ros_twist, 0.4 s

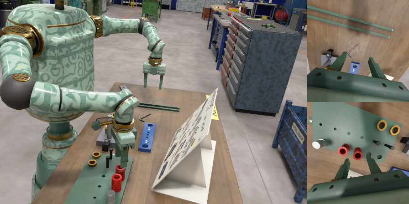R 471 -277 102, -2 0 -100, -70 72 1, 49. L 382 268 164, 1 -1 -100, 97 25 0, 66. Base. Camera 786 -957 663, -28 87 -42, 94 34 9

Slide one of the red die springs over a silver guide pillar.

right_twist: {linear: {x: 0.003, y: -0.005, z: -0.019}, angular: {x: 0.00, y: 0.00, z: 0.00}}
right_gripper: {position: 0.049}
left_twist: {linear: {x: 0.000, y: 0.000, z: 0.000}, angular: {x: 0.00, y: 0.00, z: 0.00}}
left_gripper: {position: 0.066}
cmd_vel: {linear: {x: 0.000, y: 0.000}, angular: {z: 0.000}}
